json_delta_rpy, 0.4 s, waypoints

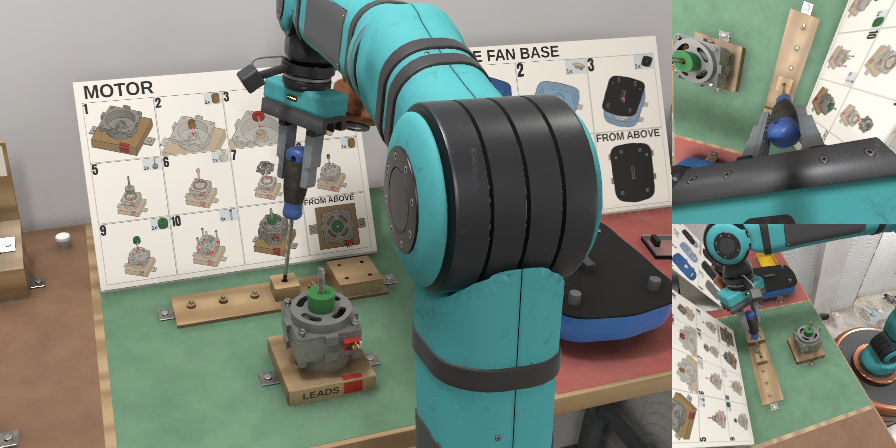R 693 -151 188, -5 14 -99, 95 32 0, 33. Camera -180 280 655, 76 -43 -49, -48 -88 2

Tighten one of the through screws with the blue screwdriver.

{"arm": {"position": {"x": -6.4, "y": 12.3, "z": 50.0}, "rotation": {"roll": -4.0, "pitch": -1.6, "yaw": 29.7}, "grip": 0.01}}
